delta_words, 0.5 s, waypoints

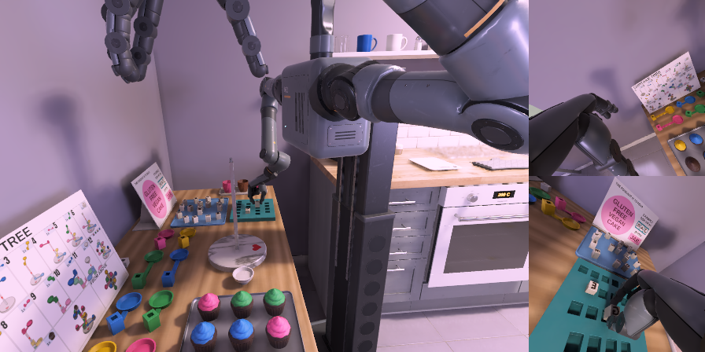R -48 496 1138, -1 100 0, -96 -1 29, 6, tips 16 30 123, 25 61 124, 6 45 64, -14 43 57. L -63 -22 282, 0 100 0, 97 0 23, 96, tips 17 13 122, 29 -106 123, 6 -107 125, -18 -107 121. Base. Camera 549, -1 31 95, 100 3 0

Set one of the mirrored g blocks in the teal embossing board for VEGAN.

R down 5 ccw 1 close 6t502510497i499490497m500499501r500500500 L near 1 B500500500
